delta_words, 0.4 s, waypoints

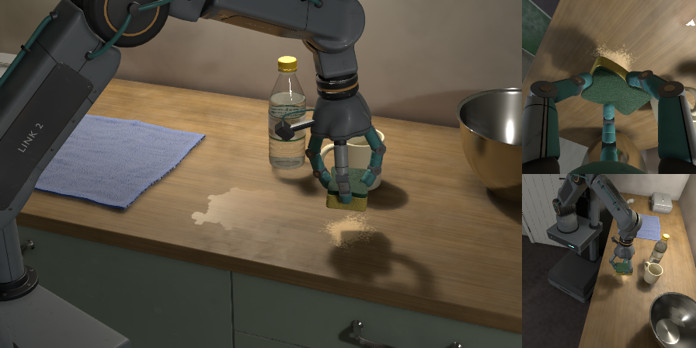R 122 634 1150, 12 99 -1, 14 -1 99, 50, tips 0 -33 147, 29 16 147, -28 16 147. Camera 723, -1 47 88, 100 1 0

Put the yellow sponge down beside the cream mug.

R right 85 down 6 away 32 ccw 19 close 15t500502499i495498499m505497499
